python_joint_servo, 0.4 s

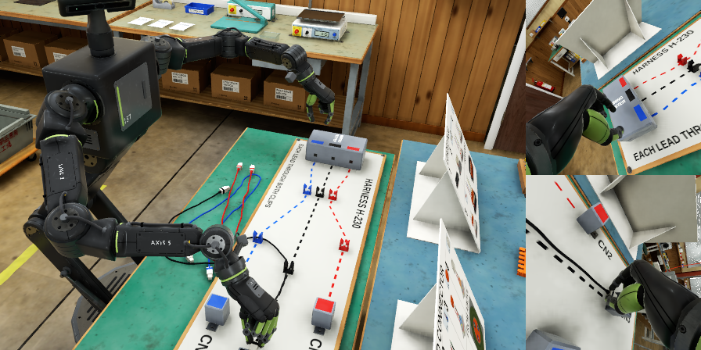R joints 56 51 -56 76 35 -62 21, 613 -442 50, 0 -37 -93, 100 -3 1, 2, tips 16 35 124, 16 60 125, 7 45 63, -10 43 56, -22 42 51. L joints 71 68 -68 96 66 -62 30, 550 377 148, 0 -1 -100, -100 0 0, 19, tips 15 -23 124, 15 -70 126, 6 -44 74, -10 -40 66, -21 -39 60. Torso joints 416. Base. Camera 812 -1034 884, -25 79 -56, 95 32 2
right.servo_j([0.971, 0.893, -0.984, 1.323, 0.608, -1.078, 0.373])
right.gripper.move(0.002)
right.move_thumb(0.016, 0.035, 0.124)
right.move_index(0.016, 0.060, 0.125)
right.move_middle(0.007, 0.045, 0.063)
right.move_ring(-0.010, 0.043, 0.056)
right.move_little(-0.022, 0.042, 0.051)
left.servo_j([1.248, 1.183, -1.184, 1.674, 1.159, -1.089, 0.526])
left.gripper.move(0.019)
left.move_thumb(0.015, -0.023, 0.124)
left.move_index(0.015, -0.070, 0.126)
left.move_middle(0.006, -0.044, 0.074)
left.move_ring(-0.010, -0.040, 0.066)
left.move_little(-0.021, -0.039, 0.060)
torso.move(0.416)
base.move(0.000, 0.000, 0.000)

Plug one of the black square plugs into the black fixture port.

right.servo_j([0.964, 0.909, -0.977, 1.310, 0.623, -1.055, 0.351])
right.gripper.move(0.000)
right.move_thumb(0.018, 0.054, 0.118)
right.move_index(0.019, 0.043, 0.118)
right.move_ring(-0.011, 0.043, 0.056)
left.servo_j([1.248, 1.183, -1.184, 1.675, 1.158, -1.091, 0.527])
left.move_index(0.015, -0.070, 0.125)
left.move_middle(0.006, -0.044, 0.075)
